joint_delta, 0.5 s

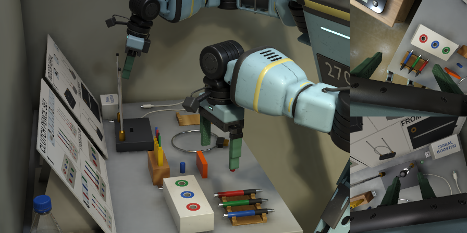R joints 80 86 -60 97 80 -75 35, 459 -575 197, 27 -8 -96, -40 -92 -3, 38. L joints 104 14 -80 90 -96 98 -105, 484 19 212, 0 0 -100, 0 -100 0, 110. Torso joints 455. Base. Camera 1068 978 795, -41 -82 -41, -90 45 0

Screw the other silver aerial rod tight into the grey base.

R347541382527303965536500 B500500500
